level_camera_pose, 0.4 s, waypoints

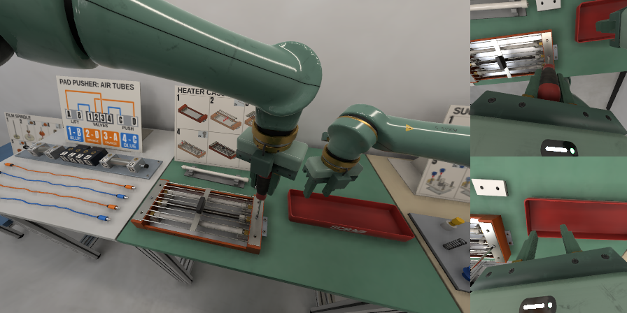R 229 373 254, 0 100 0, 100 0 8, 45. L 61 277 209, 0 100 0, 86 0 -51, 29. Base. Head -8 43. Camera 474, 0 68 73, 100 0 0
R557593314500600500600500508045 L515569302500600500586500449029 B500500500 E500500

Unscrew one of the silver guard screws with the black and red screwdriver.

L515569302500600501600500508000 E501500
